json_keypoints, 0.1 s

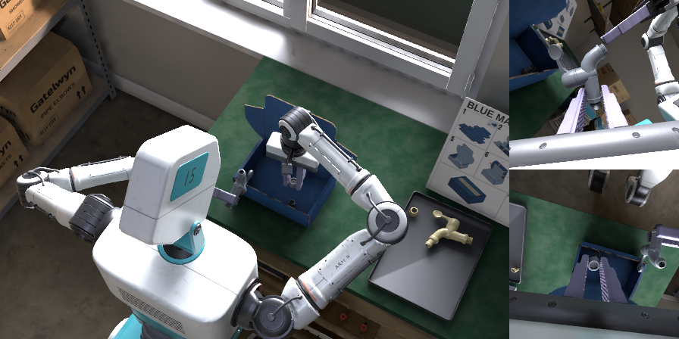R 422 -81 989, 0 1 -100, -12 99 1, 22. L 341 58 902, 9 -100 -3, -43 -6 90, 28. Base. Camera -399 -509 2549, 44 29 -85, 50 -86 -3
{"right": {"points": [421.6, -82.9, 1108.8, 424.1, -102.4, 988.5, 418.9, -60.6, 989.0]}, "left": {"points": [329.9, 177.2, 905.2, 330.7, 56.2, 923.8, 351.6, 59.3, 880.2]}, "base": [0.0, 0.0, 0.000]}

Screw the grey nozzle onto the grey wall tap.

{"right": {"points": [407.9, -37.2, 1112.7, 410.6, -44.3, 992.6, 404.4, -25.3, 993.0]}, "left": {"points": [330.0, 177.3, 905.3, 336.7, 57.2, 911.3, 345.5, 58.5, 893.2]}, "base": [0.1, -0.1, 0.000]}
